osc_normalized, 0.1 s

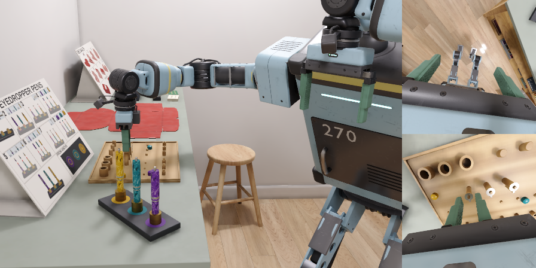R 391 -615 73, 0 0 -100, -66 -75 0, 26. L 363 42 326, 0 0 -100, 0 -100 0, 110. Base. Camera 1083 393 526, -68 -66 -32, -71 71 2

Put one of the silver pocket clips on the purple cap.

[0.004, -0.005, -0.013, 0.000, 0.000, 0.000, 0.53, 0.000, 0.000, 0.000, 0.000, 0.000, 0.000, -1.00, 0.000, 0.000, 0.000]
